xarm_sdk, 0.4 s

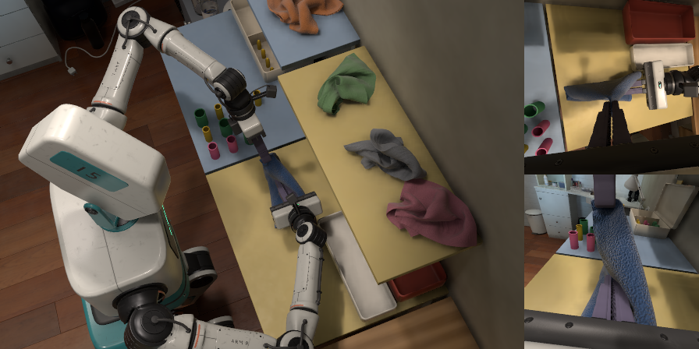R 458 115 67, 0 88 -47, 100 0 0, 4. L 432 141 199, 15 -30 -94, 2 -95 31, 4. Base. Camera 267 -600 1515, 9 46 -88, 93 -35 -9
right.set_servo_cartesian([458.2, 115.4, 67.5, -179.8, -62.0, 89.7])
right.set_gripper_position(24)
left.set_servo_cartesian([431.7, 141.2, 199.2, 161.8, -7.8, 3.5])
left.set_gripper_position(29)
base.move(0.0, 0.0, 0.0)

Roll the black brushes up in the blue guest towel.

right.set_gripper_position(33)
left.set_servo_cartesian([402.0, 139.8, 183.5, 161.7, -4.5, 2.1])
left.set_gripper_position(0)
base.move(-0.1, -0.1, 0.0)
